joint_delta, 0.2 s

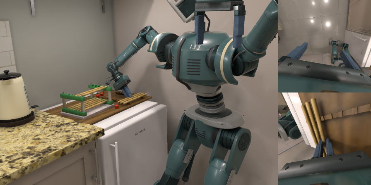R joints 61 118 -106 92 -53 80 -63, 73 -542 34, -19 55 -81, 27 -76 -59, 11. L joints -8 139 20 77 137 -105 6, 389 412 454, 0 0 -100, 0 -100 0, 110. Torso joints 413. Base. Camera 960 920 535, -53 -81 -27, -83 56 -4

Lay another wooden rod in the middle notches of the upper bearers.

R498505508504499506503497 B500500500
